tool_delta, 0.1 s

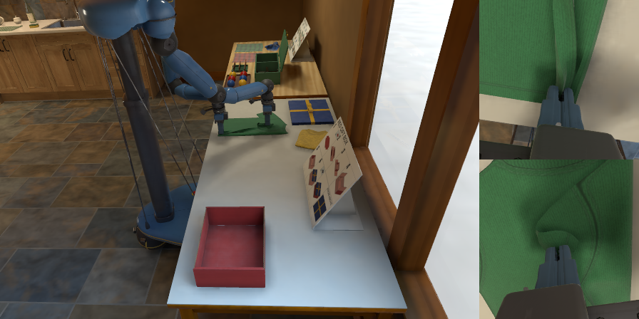R 103 938 1735, 0 100 0, -5 0 -100, 3. L -163 947 1682, 0 100 0, -5 0 -100, 4. Base. Camera 974, -3 56 83, 100 6 0

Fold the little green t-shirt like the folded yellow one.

R501511490500500500499 L500503498500500500499 B500500500
